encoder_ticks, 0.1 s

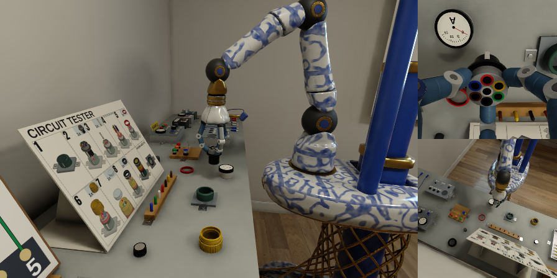R joints -3 8 14 121 -3 51 -43, 403 96 123, 1 -1 -100, 47 88 0, 34, tips 0 -25 145, 21 13 146, -21 13 146. Torso joints 510. Base. Camera 301 856 390, 15 -94 -29, -99 -17 3
2012,2136,2205,3429,2012,2626,1557,34,0,-25,145,21,13,146,-21,13,146,510,0,0,2048

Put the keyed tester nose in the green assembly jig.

1950,2172,2239,3393,1999,2627,1644,19,0,3,130,-15,-8,120,15,-9,119,510,0,0,2048
